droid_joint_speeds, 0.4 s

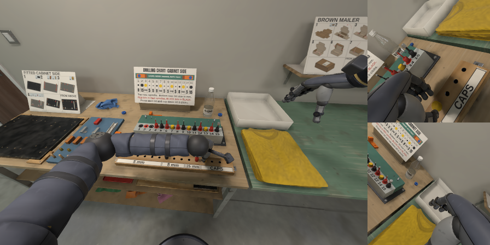R joints 1 113 13 108 108 -59 13, 480 -400 337, 0 0 -100, 98 17 0, 96, tips 15 -12 123, 21 106 124, 4 106 125, -13 107 122, -28 104 102. L joints 72 10 -89 104 38 -78 69, 469 -107 66, 0 1 -100, -89 46 0, 28, tips 15 -25 124, 21 -68 126, 4 -68 125, -13 -69 122, -27 -71 110. Torso joints 661. Base. Camera 134 -1 580, 75 0 -66, -1 -100 0

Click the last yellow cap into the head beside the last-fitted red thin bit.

[0.00, 0.00, 0.00, 0.00, 0.00, 0.00, 0.00, 0.00, 0.000, 0.000, 0.000, 0.000, 0.000, 0.000, 0.000, 0.000, 0.000, 0.000, 0.000, 0.000, 0.000, 0.000, 0.000, -0.07, 0.00, -0.05, -0.04, -0.09, 0.06, 0.01, 0.70, 0.000, 0.000, 0.000, 0.000, 0.000, 0.000, 0.000, 0.000, 0.000, 0.000, 0.000, 0.000, 0.000, 0.000, 0.000, 0.000, 0.000, 0.000, 0.000]
